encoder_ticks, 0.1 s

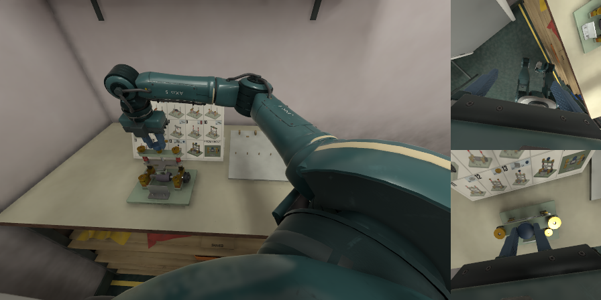R joints 93 29 -84 86 -98 99 100, 537 -152 1021, 14 -12 -98, -70 -71 -2, 31. L joints 137 50 -99 121 130 -98 72, 303 178 1165, 0 0 -100, 0 -100 0, 110. Torso joints 388. Base. Head -42 40. Camera 90 -57 1325, 57 -51 -64, -67 -74 0
3111,2384,1093,3022,933,3175,3183,31,3609,2616,922,3428,3527,935,2867,110,388,0,0,2048,1569,2502

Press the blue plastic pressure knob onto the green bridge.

3096,2383,1086,3019,930,3162,3182,0,3607,2613,922,3422,3527,933,2863,110,386,0,0,2048,1571,2503
